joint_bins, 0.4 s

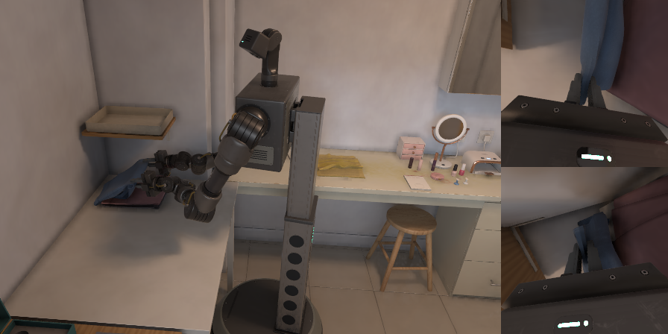R joints 23 14 -49 76 37 -23 116, 694 -182 141, 98 -3 -20, -20 1 -98, 12. L joints 25 3 -62 73 42 -23 -67, 653 17 140, 97 -15 -20, -20 3 -98, 13. Torso joints 839. Base. Camera -226 1447 1062, 20 -87 -46, -97 -24 3

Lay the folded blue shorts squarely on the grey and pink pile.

127 129 128 130 128 126 127 16 127 128 128 129 129 128 127 17 128 128 128 128
